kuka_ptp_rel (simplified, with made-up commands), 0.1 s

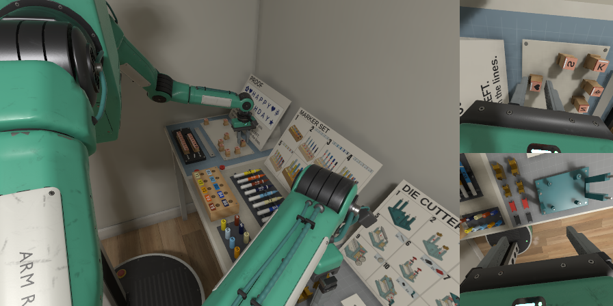R joints -4 60 -5 122 60 -98 31, 405 -424 266, 0 0 -100, 0 -100 0, 110. L joints 29 27 -33 62 38 -79 -81, 619 356 34, -1 0 -100, -100 5 1, 32. Torso joints 880. Base. Camera 187 -626 740, 28 76 -59, 94 -34 1

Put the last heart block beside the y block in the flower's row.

L: PTP_REL {A1 0.02, A2 -0.08, A3 -0.03, A4 -0.29, A5 -0.02, A6 0.21, A7 -0.10}
